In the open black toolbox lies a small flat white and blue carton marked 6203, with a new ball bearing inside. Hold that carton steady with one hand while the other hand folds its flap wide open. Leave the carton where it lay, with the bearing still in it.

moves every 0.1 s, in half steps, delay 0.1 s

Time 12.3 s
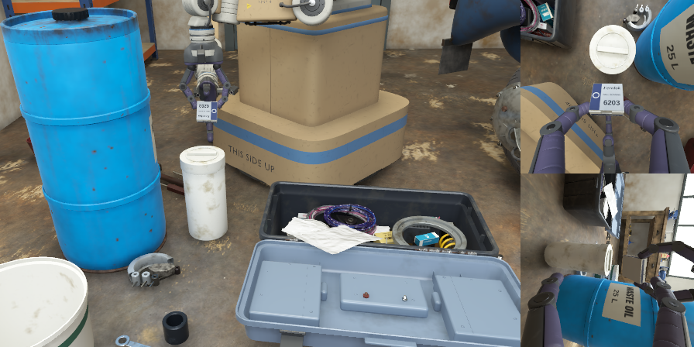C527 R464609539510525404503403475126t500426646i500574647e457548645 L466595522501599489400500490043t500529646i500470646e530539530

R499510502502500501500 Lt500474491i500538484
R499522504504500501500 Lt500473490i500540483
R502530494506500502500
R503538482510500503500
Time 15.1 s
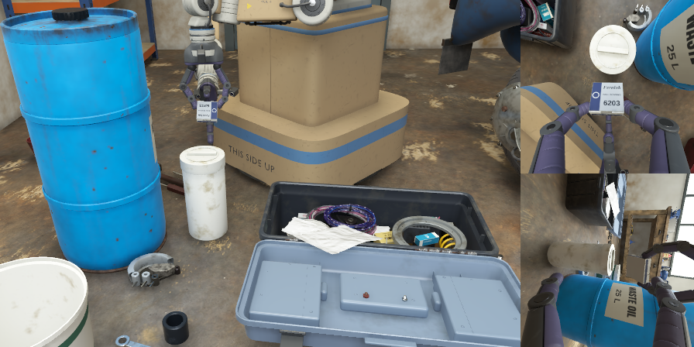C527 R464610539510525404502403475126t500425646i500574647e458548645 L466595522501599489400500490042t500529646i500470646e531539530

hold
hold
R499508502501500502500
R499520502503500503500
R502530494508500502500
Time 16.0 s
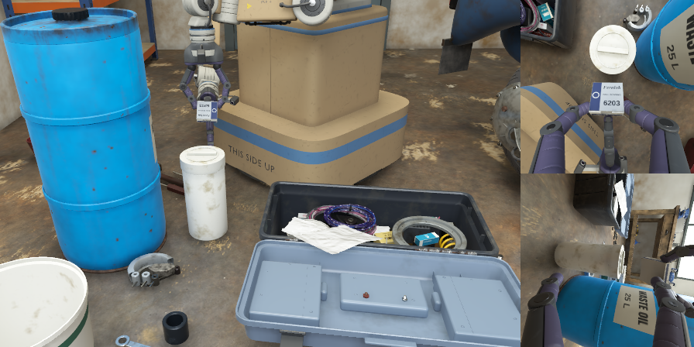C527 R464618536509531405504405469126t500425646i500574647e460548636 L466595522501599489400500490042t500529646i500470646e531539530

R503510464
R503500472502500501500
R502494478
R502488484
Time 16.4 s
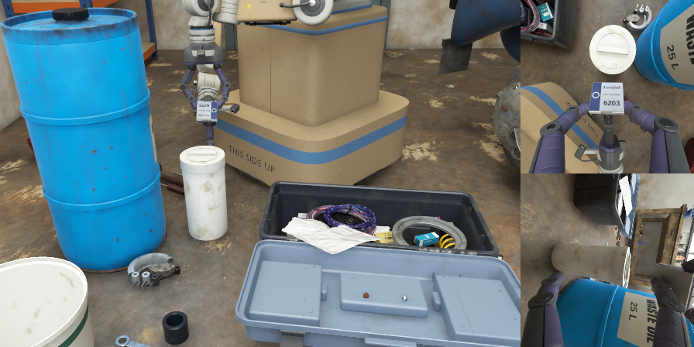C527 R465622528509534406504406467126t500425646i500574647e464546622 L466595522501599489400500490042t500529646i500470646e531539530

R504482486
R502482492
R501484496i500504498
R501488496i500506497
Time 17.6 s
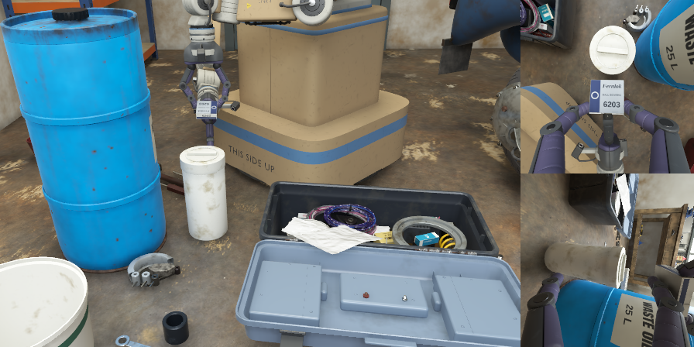C527 R466619525509534407504406466126t500426646i500571648e462547624 L466594522501599489400500490042t500529645i500470646e531539530

Ri500508496
hold
R500504506
R498514514
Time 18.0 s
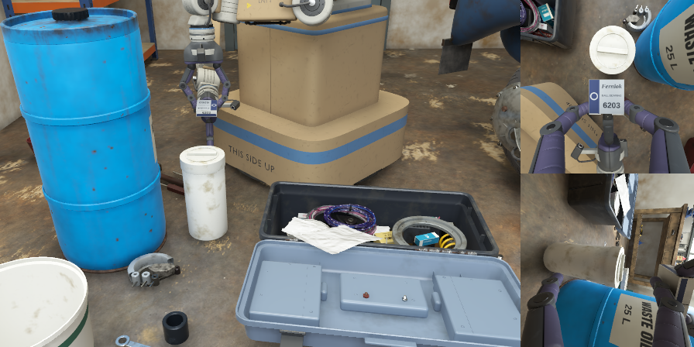C527 R466618525509534406504406466126t500425646i500573647e462547624 L466594522501599489400500490042t500529645i500470646e531539530

R497514526498500499500i500509496
R497504534496500499500
R496492547494500500500i500500499
R494478554492500500500i500494502
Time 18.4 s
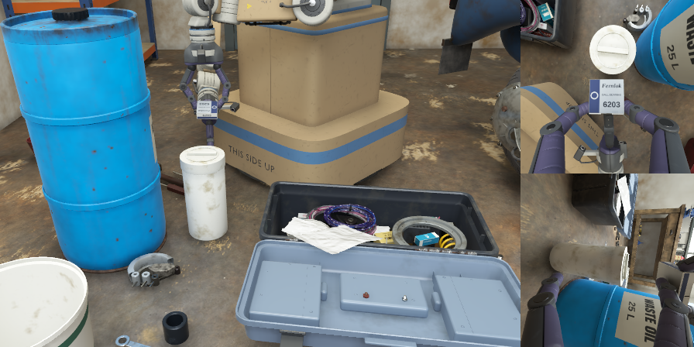C527 R465620531510532406503405468126t500425646i500582643e462548630 L466595522501599489400500490042t500529645i500470646e531539530

R496468548492500500500i500493503
R499460537490500499500e483500560
R504456517489506501500i500497502e495500542
R509460504491512504500
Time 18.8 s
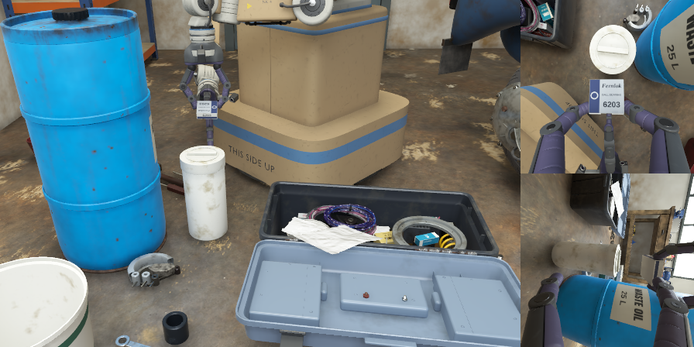C527 R464613540509526404503403474126t500425646i500575646e459548644 L466595522501599489401500490042t500529645i500470646e531539530

R506474500493510504500
hold
hold
hold
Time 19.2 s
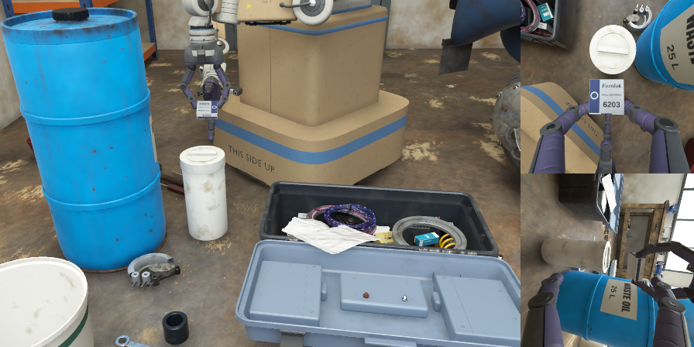C527 R465609540503522403504403478126t500426646i500574647e461549646 L466595522501599489400500490042t500529645i500470646e531539530

R498502485495496503500
R495506470488494505500
R496506466
R500506469498498501500
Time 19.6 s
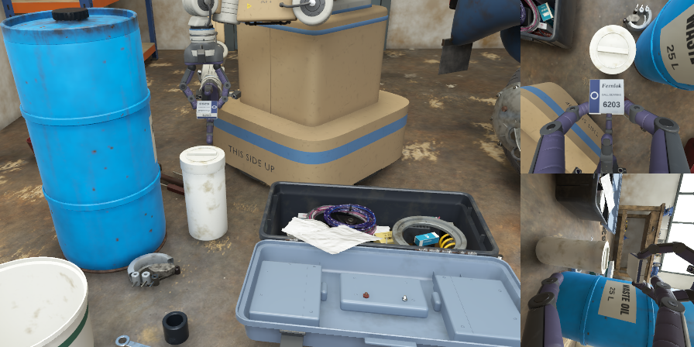C527 R464610537505518402506402482126t500426646i500574647e462549640 L466595522501599489400500490042t500529645i500470646e531539530

R502504476
R503502482
R501502488
R501502490
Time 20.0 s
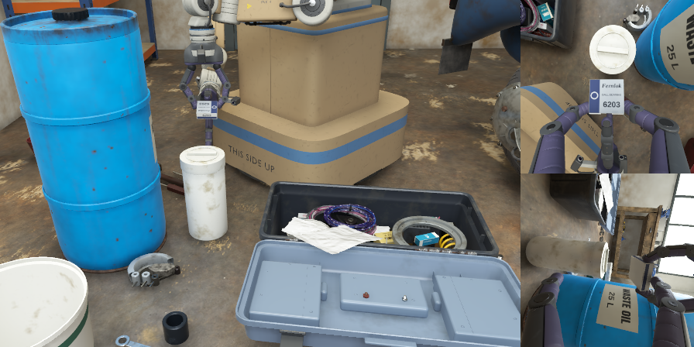C527 R465611531506517402506402484126t500426646i500574647e464548630 L466595522501599489400500490042t500529645i500470646e531539530

R500500494
R501498496
R501498496
Ri500498500
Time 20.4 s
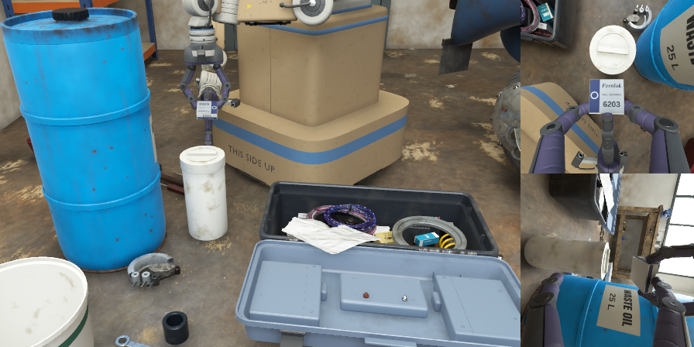C527 R465612529506517402506402484126t500426646i500576646e464548628 L466595522501599489401500490042t500529645i500470646e531539530

hold
Ri500497501
Ri500497501
R501498496
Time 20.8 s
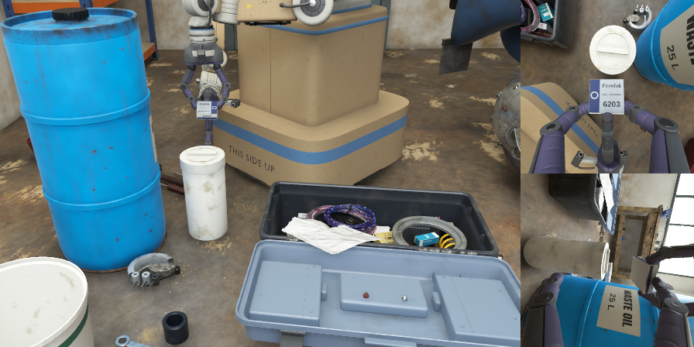C527 R465612529506516402506402484126t500426646i500576646e464548628 L466595522501599489401500490042t500529645i500470646e531539530

R501496496i500496502
R501494496
R501492496i500495502
R502490494i500495502
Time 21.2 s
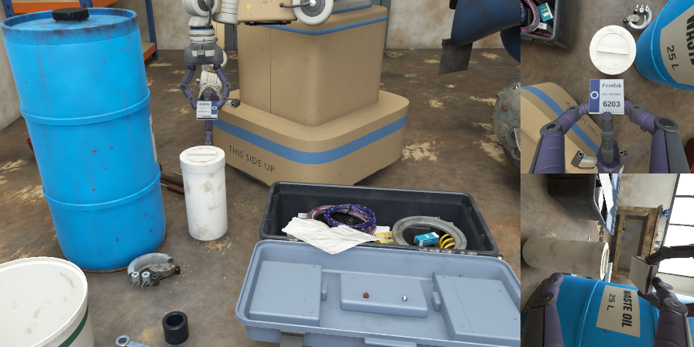C527 R465611529506516402506401484126t500426646i500575646e464548628 L466595522501599489401500490042t500529645i500470646e531539530

R502488494
R501488496504500499500i500495502
R501486498506500500500i500496502
R502482501512500501500i500498501
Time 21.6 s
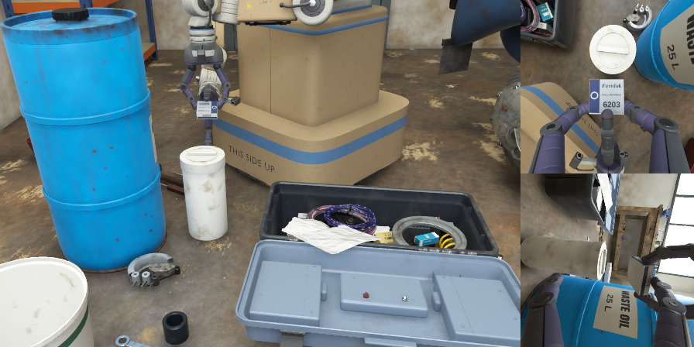C527 R465609528506518402506402482126t500426646i500572647e462548631 L466595523501599490400500490042t500529645i500470646e531539530

R503476503520500501500i500501500
R501472504524502502500i500503499
R501470504526502503500
R504472501527500501500i500502499
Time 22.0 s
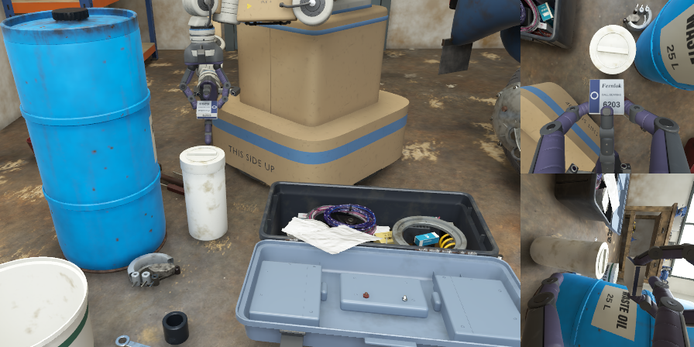C527 R465605528504533406507406467126t500426646i500572647e457548641 L466595522501599489400500490042t500529645i500470646e531539530

R502472501527500501500
R500472515526502503500
R499474527524502502500
R498496532520500501500
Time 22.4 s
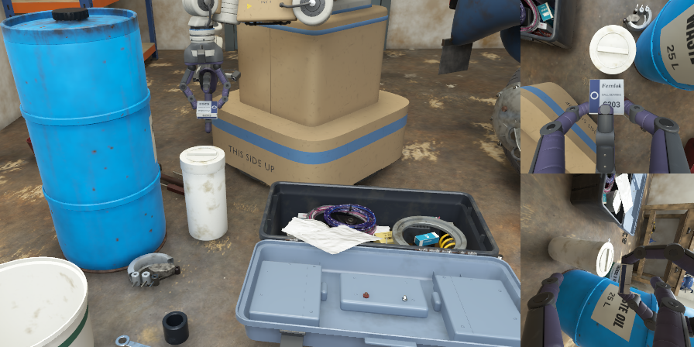C527 R465600531503551414508414449126t500425646i500574647e453547645 L466595522501599489400500490042t500529645i500470646e531539530

R497518526516500502500e486496505
R501524496510500501500
R500520467
R502512453
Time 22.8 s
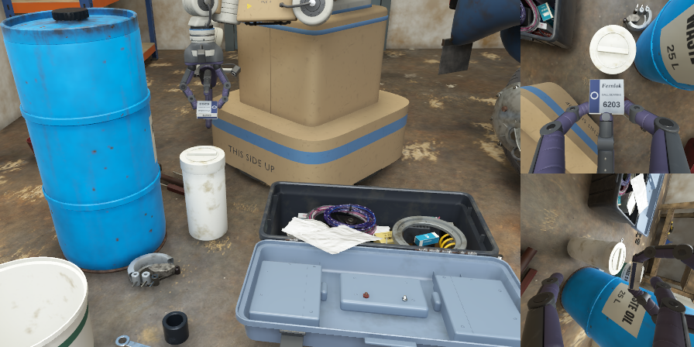C527 R465604533503560420508420441126t500425646i500574647e452547642 L466595522501599489401500490042t500529645i500470646e531539530

R503508455
R503506464
R504504468
R503504472
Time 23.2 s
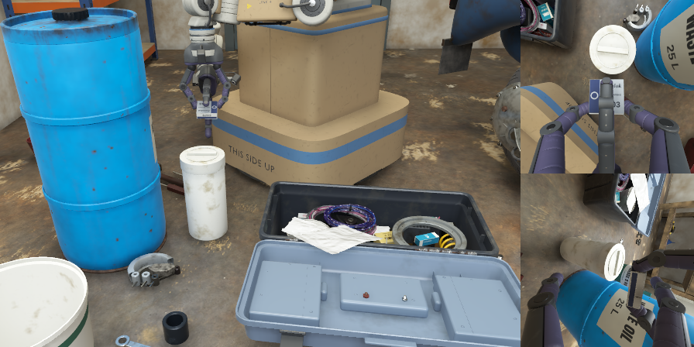C527 R465606524503560420508420441126t500425646i500574647e454547633 L466595522501599489400500490042t500529645i500470646e531539530

R502504478
R501504480
R502504486
R499496504
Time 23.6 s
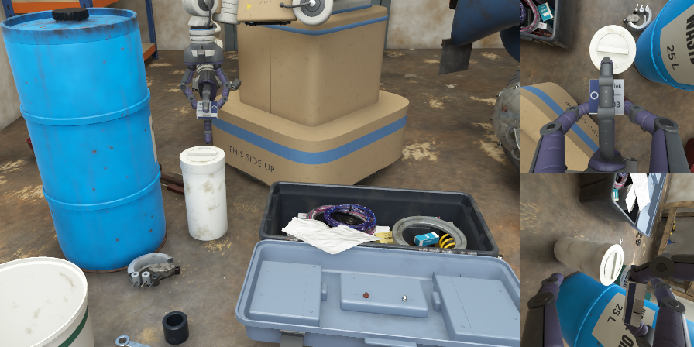C527 R466608519503560420508420441126t500425646i500574647e456546628 L466595522501599489400500490042t500529645i500470646e531539530

R498486524
R498478547
R498474562
R497474574
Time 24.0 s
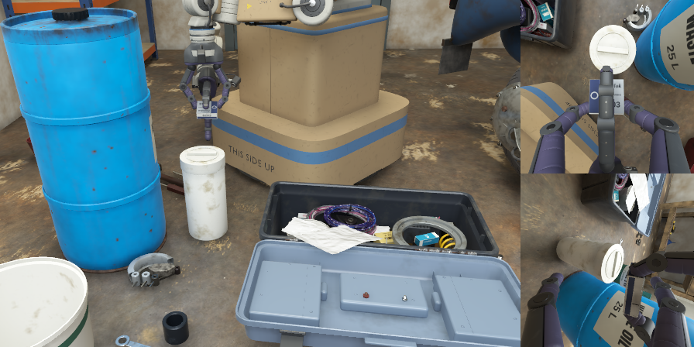C527 R465605526503560420508420440126t500425646i500574647e453547638 L466595522501599489400500490042t500529645i500470646e531539530

R498474580
R498480570
R498486549
R499490529
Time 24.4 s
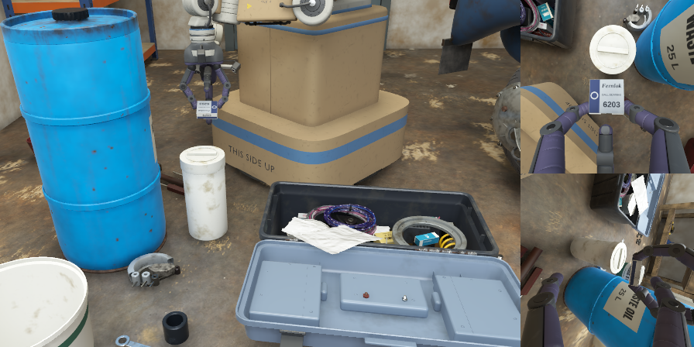C527 R464600541503560420508420440126t500425646i500574647e450545653 L466595522501599489401500490042t500529645i500470646e531539530

hold
hold
R500498500
R500500500
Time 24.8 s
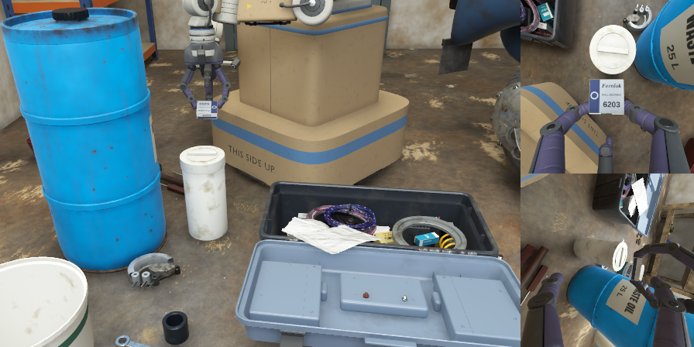C527 R464600543503560420508420441126t500425646i500574647e450545654 L466595522501599489400500490042t500529645i500470646e531539530

R501510498492500500500
R500522494480500499500
R501528488473498499500 Li500541482
R502530484469498498500
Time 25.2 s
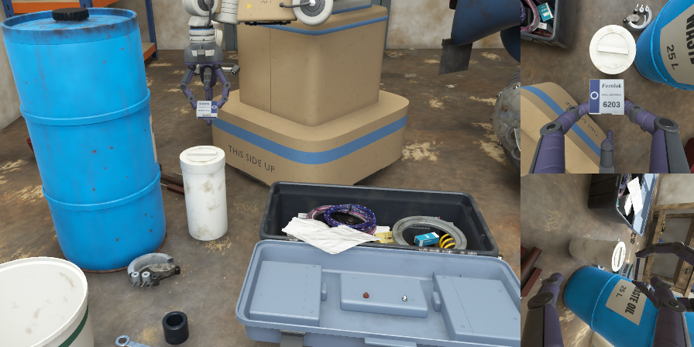C527 R464604542504550413508413451126t500425646i500574647e453546653 L466595522501599489400500490042t500529645i500470646e531539530

R499528481468500498500
R499526479468498498500
R500520475471498499500
R503516474475500500500
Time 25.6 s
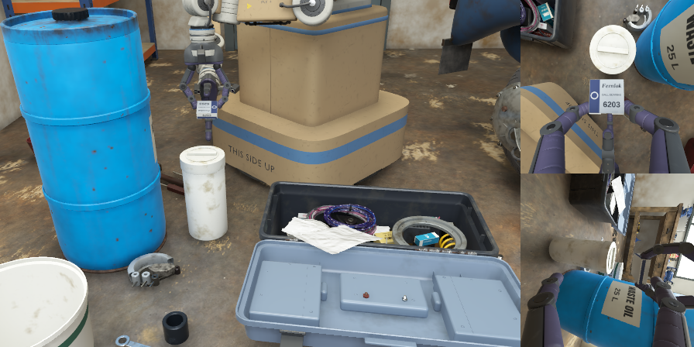C527 R464610537506528404506404473126t500425646i500574647e459548644 L466595522501599489400500490042t500529645i500470646e531539530

R502510476482500499500
R503506480488500499500
R502504484494500500500
R502504486
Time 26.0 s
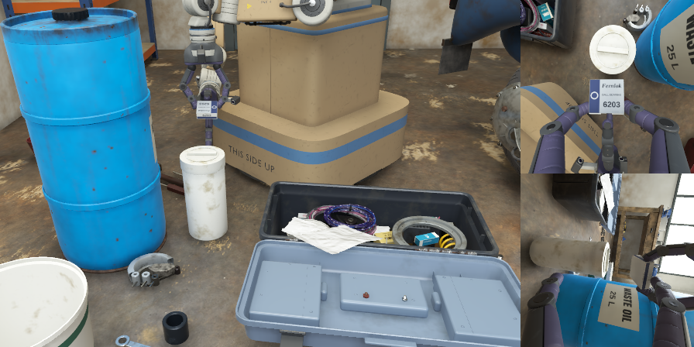C527 R465612532506517402506402484126t500425646i500574647e464548632 L466595522501599489400500490042t500529645i500470646e531539530

R501502488
R500500492
R502498494
R502498494
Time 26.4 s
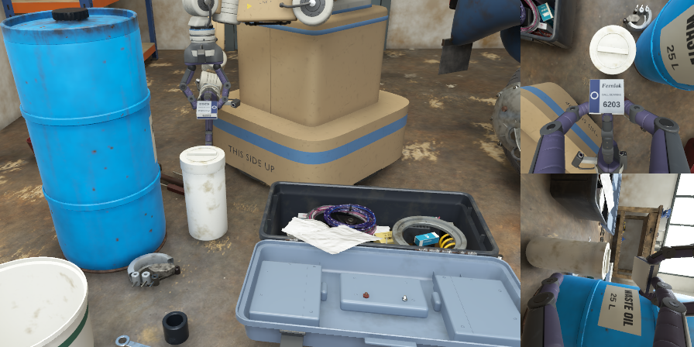C527 R465612530506517402506402484126t500425646i500575646e464548628 L466595522501599489401500490042t500529645i500470646e531539530

hold
R499498496i500498501
hold
R501498498i500497501
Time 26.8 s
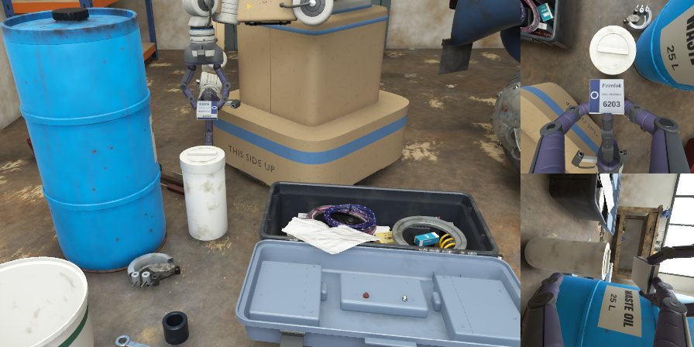C527 R465613529506516402506401484126t500425646i500576646e465548627 L466595522501599489401500490042t500529645i500470646e531539530

hold
R501498496i500496502
hold
R502494494i500495502
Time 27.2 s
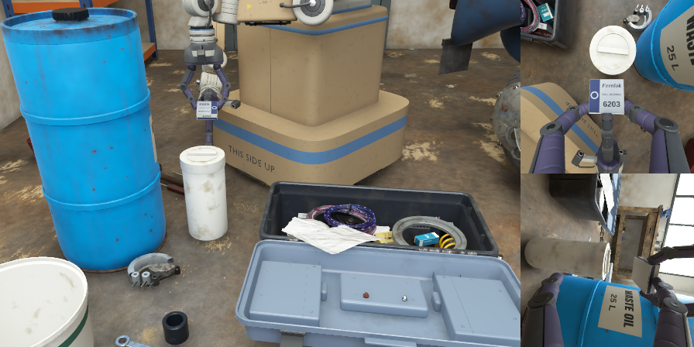C527 R465613529506516402506401484126t500425646i500576646e465548626 L466595522501599489401500490042t500529645i500470646e531539530

R502490494
R502488494i500494502
R500488494
R500488494504500501500
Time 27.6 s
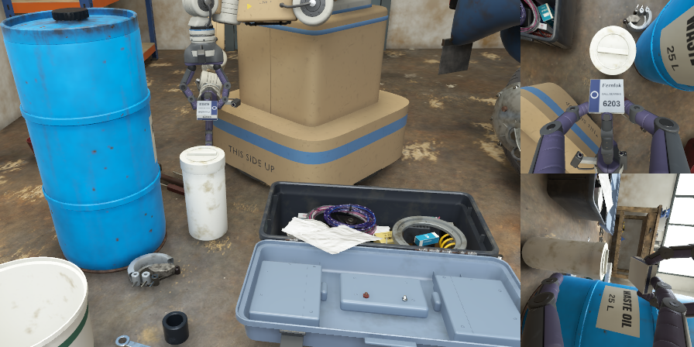C527 R465611529506516401506401484126t500425646i500573647e464548628 L466595522501599489401500490042t500529645i500470646e531539530

R502486494508500500500
R501480498514500502500
R501476502522500502500
R501474504527502501500e466496545
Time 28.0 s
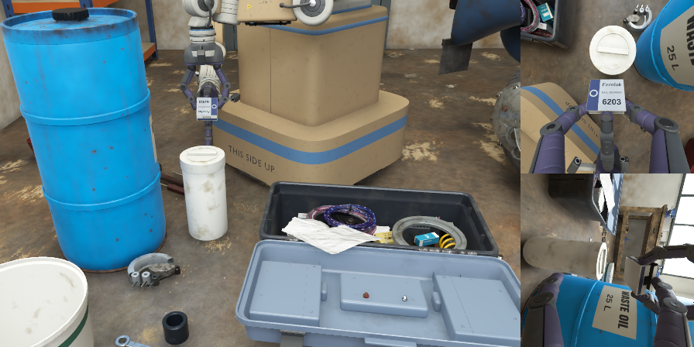C527 R465607528506525403507403475126t500425646i500575646e460549637 L466595522501599489401500490042t500529645i500470646e531539530

R501472502529502501500
R502472501529502501500i500495502
R502474499526500503500
R502484501516500502500i500496502
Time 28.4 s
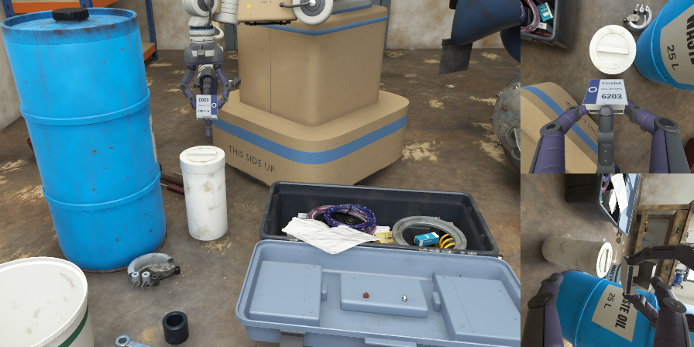C527 R465603529504544410508410456126t500425646i500573647e454547642 L466595522501599490400500490042t500529645i500470646e531539530

R500494500
hold
Ri500497501
hold
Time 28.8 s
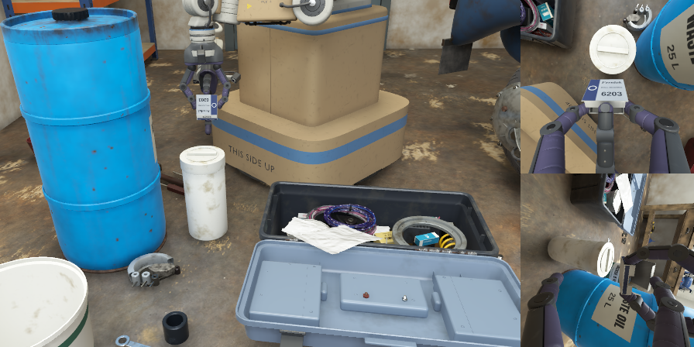C527 R465602529504546411508411454126t500425646i500573647e454547642 L466595522501599490400500490042t500529645i500470646e531539530

R501496502502500501500i500498501
R501486513510500501500
R500480525520502501500
R498496531522502502500i500499500
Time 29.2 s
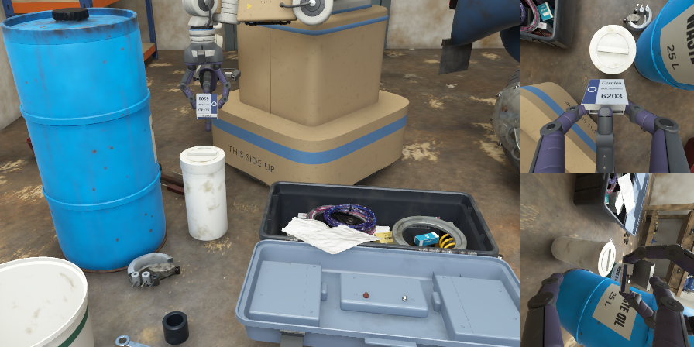C527 R465600532503553415508415448126t500426646i500572648e452547645 L466595523501599490400500490042t500529645i500470646e531539530

R499516527518500501500i500502499
R501522496510500501500
R501518465
R503512455
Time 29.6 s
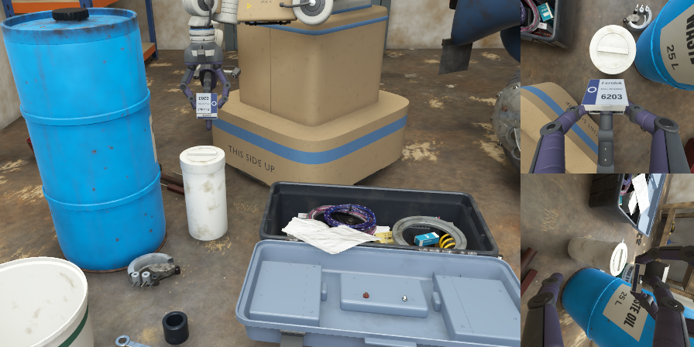C527 R465605531503560420508420440126t500426646i500573647e452547642 L466595522501599489400500490042t500529645i500470646e531539530

R503508457
R502506461
R502504468
R503504474
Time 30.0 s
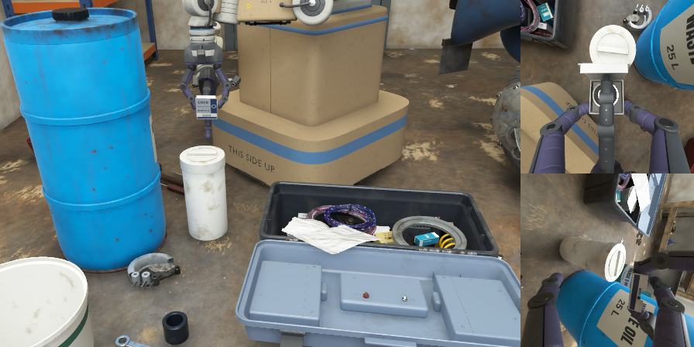C527 R465607523503560420508420441126t500426646i500573647e455547633 L466595522501599489400500490042t500529645i500470646e531539530

R502504476
R501504480
R501504488
R501496504
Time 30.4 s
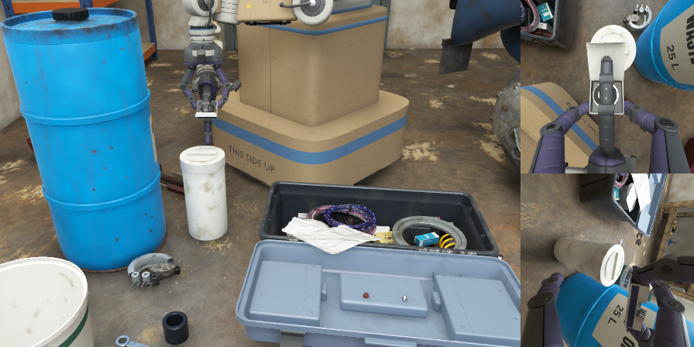C527 R465609519503560420508420440126t500426646i500573647e456546628 L466595522501599489400500490042t500529645i500470646e531539530

R500486523
R498478547
R498474564
R497474576e476498576
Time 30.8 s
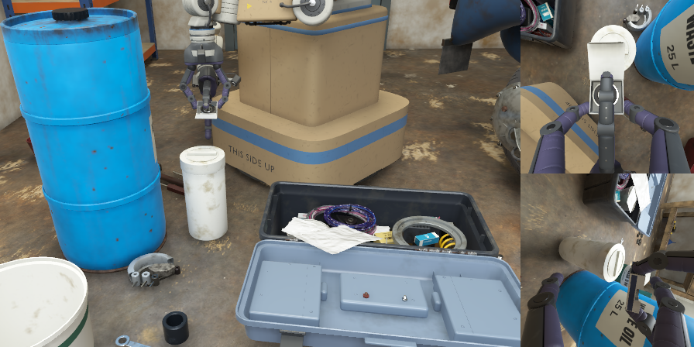C527 R465605528503560420508420440126t500425646i500573647e453547638 L466595522501599489400500490042t500529645i500470646e531539530

R497476576e477492574
R498480570e482490568
R499484551
R499492529
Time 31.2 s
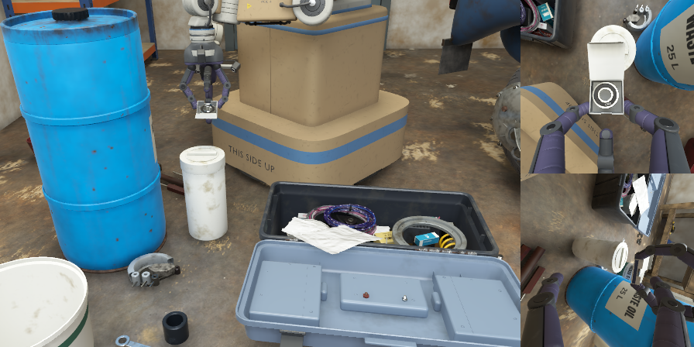C527 R465601541503560420508420440126t500425646i500573647e450546650 L466595522501599489400500490042t500529645i500470646e531539530

R500496508
hold
hold
L513498491498500499500
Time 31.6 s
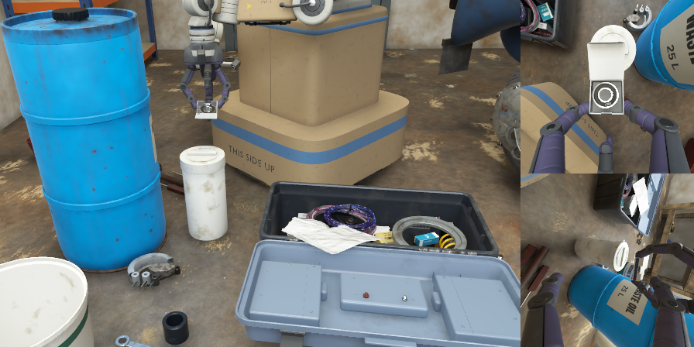C527 R464601544503560420508420440126t500425646i500573647e449545654 L466595522501599489400500490042t500529645i500470646e531539530

L528502480496502499500
L545504468496502499500
L558506461494504498500
L572508453492504500500
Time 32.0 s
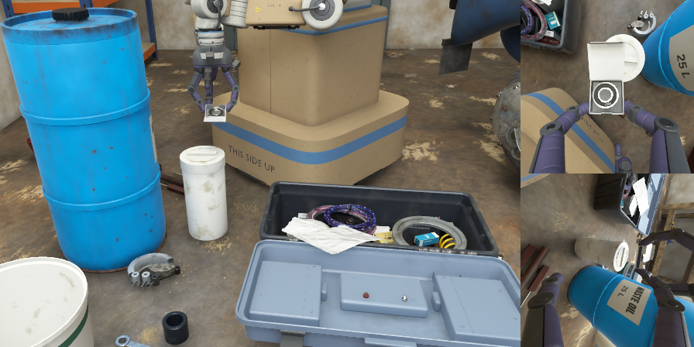C527 R464601544503560420508420440126t500425646i500573647e449545654 L475596516501599486400500492042t500529645i500470646e539542524

L586508448492504500500
L590508449492504498500
L592508449492504498500
L593508452490504497500
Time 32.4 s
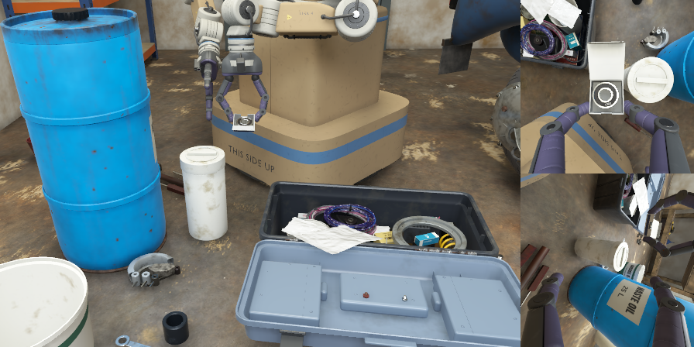C527 R464601543503560420508420440126t500425646i500573647e449545654 L494598505501598480400500495042t500529645i500470646e558545515

L595508452490504497500
L595510454492504498500
L596510455492504498500
L595510459492504498500
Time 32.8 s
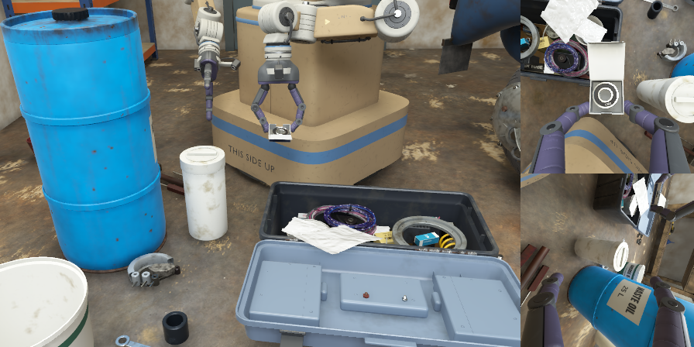C527 R464601543503560420508420440126t500425646i500573647e449545654 L515601495501597474400501498042t500529645i500470646e578544512

L597512459492504498500
L593512460492504500500
L592514462492504500500
L594516463490504499500
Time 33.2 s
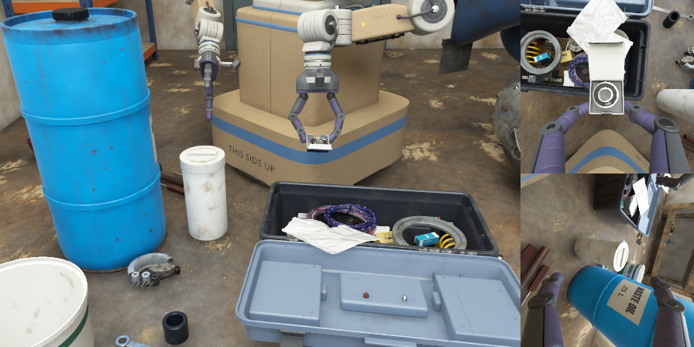C527 R464601543503560420508420440126t500425646i500573647e449545654 L536604486500595470400501502042t500529645i500470646e596543524

L592518462490502497500e511508648
L597522461490502497500e471506652
L603528463490502497500e445502630
L603534469492504498500e448500582
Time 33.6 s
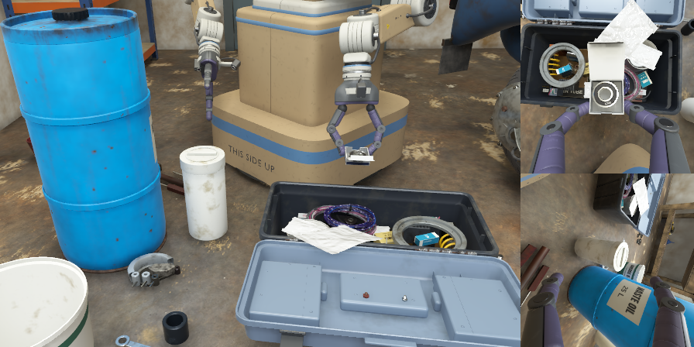C527 R464601543503560420508420440126t500425646i500573647e449545654 L557609477501593464400502504042t500529645i500470646e590544556

L595540475492504498500
L591548476494502500500
L580552477494502500500
L565560482496502501500
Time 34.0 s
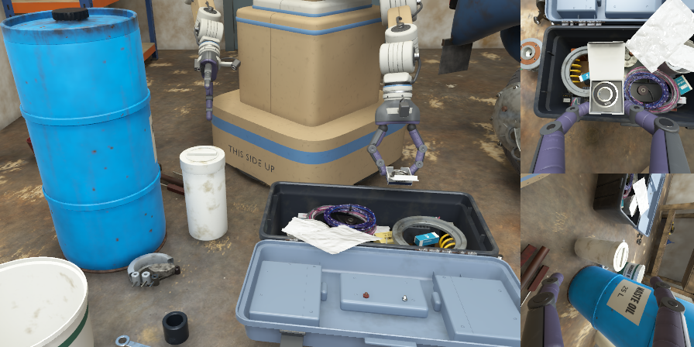C527 R464601543503560420508420440126t500425646i500573647e449545654 L577619471501591460400503506042t500529645i500470646e588544558

L547558487496502501500
L531552492
L516542496
L504526499
